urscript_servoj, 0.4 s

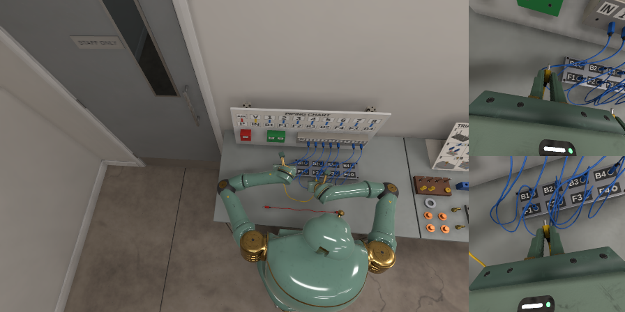R joints 83 24 -83 129 96 -133 -34, 430 -60 151, 54 -1 -84, -2 -100 0, 13. L joints 77 33 -70 122 88 -123 -62, 503 114 173, 55 -1 -83, -2 -100 0, 13. Torso joints 322. Base. Camera -33 214 1520, 39 11 -91, 9 -99 -8
servoj([1.4466, 0.4230, -1.4559, 2.2531, 1.6783, -2.3229, -0.5870]) # right
rq_move(225) # right
servoj([1.3412, 0.5764, -1.2161, 2.1229, 1.5442, -2.1552, -1.0808]) # left
rq_move(225) # left
set_torso([0.322])
set_base([0.000, 0.000, 0.0000])

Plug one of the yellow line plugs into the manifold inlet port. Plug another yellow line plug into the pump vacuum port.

servoj([1.4424, 0.4312, -1.4521, 2.2582, 1.6735, -2.3194, -0.5932]) # right
rq_move(254) # right
servoj([1.3449, 0.5690, -1.2202, 2.1190, 1.5471, -2.1607, -1.0746]) # left
rq_move(254) # left
set_base([0.010, 0.067, -0.0022])
